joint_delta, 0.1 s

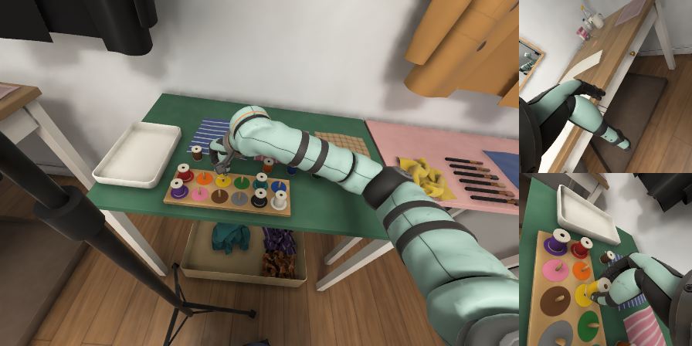R joints 72 47 -45 104 74 -91 68, 605 -93 75, 0 0 -100, 92 38 0, 22, tips 13 19 105, 17 54 105, 3 54 106. L joints 68 131 -66 124 90 -61 93, 432 529 167, 0 -1 -100, -71 -70 0, 81, tips 13 10 103, 18 -89 104, 3 -89 105. Torso joints 111. Base. Head -20 32. Camera 241 -29 485, 59 -29 -75, -32 -94 11

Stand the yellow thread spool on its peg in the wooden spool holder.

R494497498499491506498485t500512497i500494498m501494498 B500500500 E500501
